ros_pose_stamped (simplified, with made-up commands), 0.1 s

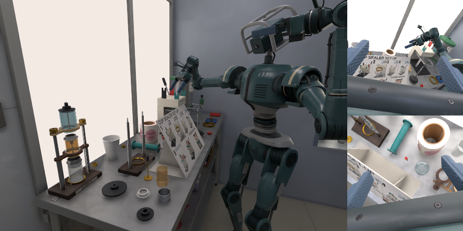R 422 -328 361, 57 0 -82, 1 -100 0, 110. L 357 251 617, 32 -94 -9, -93 -33 19, 110. Base. Camera 905 757 508, -39 -89 -26, -92 40 0
right_pose: {position: {x: 0.4224, y: -0.3280, z: 0.3606}, orientation: {x: -0.954, y: -0.003, z: -0.301, w: 0.001}}
right_gripper: {position: 0.1100}
left_pose: {position: {x: 0.3569, y: 0.2510, z: 0.6169}, orientation: {x: 0.637, y: -0.372, z: 0.509, w: 0.445}}
left_gripper: {position: 0.1100}
base: {forward: 0.0000, left: 0.0000, turn_left: 0.000}

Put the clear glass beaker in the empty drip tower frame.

right_pose: {position: {x: 0.4205, y: -0.3266, z: 0.3620}, orientation: {x: -0.953, y: -0.004, z: -0.302, w: 0.001}}
left_pose: {position: {x: 0.3545, y: 0.2527, z: 0.6173}, orientation: {x: 0.636, y: -0.372, z: 0.509, w: 0.445}}
base: {forward: 0.0086, left: -0.0064, turn_left: 0.019}
